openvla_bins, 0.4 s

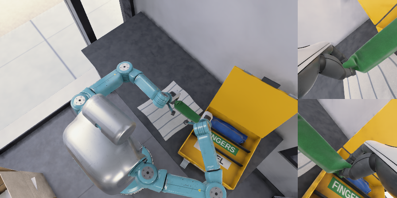R 313 132 1191, 4 39 92, 60 -75 29, 0, tips 16 35 126, 21 49 125, 6 49 126. L 151 15 1248, 5 39 92, -66 71 -27, 0, tips 17 -38 125, 21 -53 126, 6 -46 125. Base. Camera 1339, -4 -39 -92

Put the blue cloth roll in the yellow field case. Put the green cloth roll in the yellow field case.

128 128 128 128 128 128 0 128 128 128 128 128 128 128 128 128 128 128 128 128 128 128 0 128 128 128 128 128 128 128 128 128 127 124 128
